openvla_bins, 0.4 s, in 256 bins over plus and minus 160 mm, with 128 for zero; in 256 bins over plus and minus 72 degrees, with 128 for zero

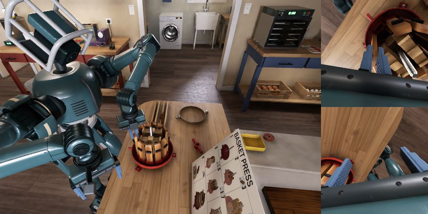R -185 243 513, 4 79 61, -83 36 -42, 106. L -119 129 741, 4 79 61, 92 -27 29, 11. Base. Camera 1504, -2 -79 -61

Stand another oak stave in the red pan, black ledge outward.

128 128 128 128 128 128 245 128 134 132 128 128 128 0 128 128 128
